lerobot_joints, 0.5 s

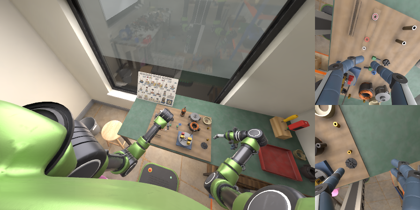R joints 33 6 97 40 -111 85, 454 -386 158, 0 -3 -100, -26 -96 3, 108, tips 0 -63 145, 12 62 146, -12 62 146. L joints -24 0 103 -21 -71 -137, 494 62 148, -1 -9 -100, 96 26 -3, 35, tips 0 16 146, 12 -16 147, -12 -57 147. Torso joints 816. Base. Camera 102 20 961, 54 17 -82, 29 -96 0
{"right_j1.pos": 32.6, "right_j2.pos": 6.4, "right_j3.pos": 97.4, "right_j4.pos": 39.5, "right_j5.pos": -111.3, "right_j6.pos": 84.9, "right_grip.pos": 85, "right_thumb_x.pos": 0.0, "right_thumb_y.pos": -62.9, "right_thumb_z.pos": 145.2, "right_index_x.pos": 11.5, "right_index_y.pos": 61.9, "right_index_z.pos": 146.4, "right_middle_x.pos": -11.5, "right_middle_y.pos": 61.9, "right_middle_z.pos": 146.4, "left_j1.pos": -24.2, "left_j2.pos": 0.0, "left_j3.pos": 103.0, "left_j4.pos": -21.1, "left_j5.pos": -70.6, "left_j6.pos": -137.5, "left_grip.pos": 28, "left_thumb_x.pos": 0.0, "left_thumb_y.pos": 15.6, "left_thumb_z.pos": 145.8, "left_index_x.pos": 11.5, "left_index_y.pos": -16.2, "left_index_z.pos": 146.8, "left_middle_x.pos": -11.5, "left_middle_y.pos": -57.2, "left_middle_z.pos": 146.9, "t1.pos": 815.9, "forward.pos": 0.0, "left.pos": 0.0, "turn_left.pos": 0.0}

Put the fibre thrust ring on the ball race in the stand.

{"right_j1.pos": 32.5, "right_j2.pos": 6.5, "right_j3.pos": 97.3, "right_j4.pos": 39.5, "right_j5.pos": -111.2, "right_j6.pos": 85.0, "right_grip.pos": 86, "right_thumb_x.pos": 0.0, "right_thumb_y.pos": -63.2, "right_thumb_z.pos": 145.6, "right_index_x.pos": 11.5, "right_index_y.pos": 61.9, "right_index_z.pos": 146.7, "right_middle_x.pos": -11.5, "right_middle_y.pos": 61.9, "right_middle_z.pos": 146.7, "left_j1.pos": -21.3, "left_j2.pos": -4.7, "left_j3.pos": 101.8, "left_j4.pos": -20.0, "left_j5.pos": -64.0, "left_j6.pos": -138.7, "left_grip.pos": 28, "left_thumb_x.pos": 0.0, "left_thumb_y.pos": 15.6, "left_thumb_z.pos": 145.8, "left_index_x.pos": 11.5, "left_index_y.pos": -15.8, "left_index_z.pos": 146.7, "left_middle_x.pos": -11.5, "left_middle_y.pos": -57.0, "left_middle_z.pos": 146.8, "t1.pos": 815.9, "forward.pos": 0.0, "left.pos": 0.0, "turn_left.pos": 0.0}
